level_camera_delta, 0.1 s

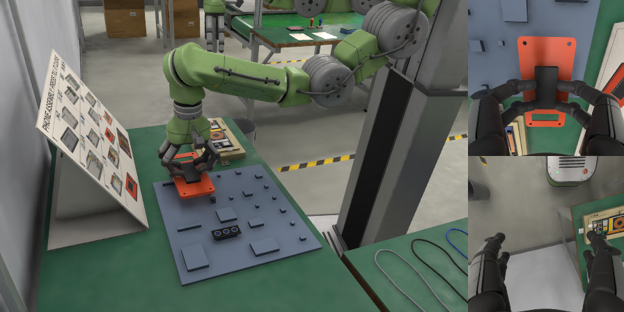R -51 324 1180, 0 100 0, 12 0 -99, 126, tips 18 -74 147, 18 74 147, -18 74 147, -18 -74 147. L -83 490 681, -1 100 0, -94 -1 -35, 28, tips 18 22 130, 18 -22 130, -18 -22 130, -18 22 130. Camera 537, 2 54 84, 100 -5 0

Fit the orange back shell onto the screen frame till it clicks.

R500500500500500500500 L511494556500500499485t500495498i500508496m500508496r500492496
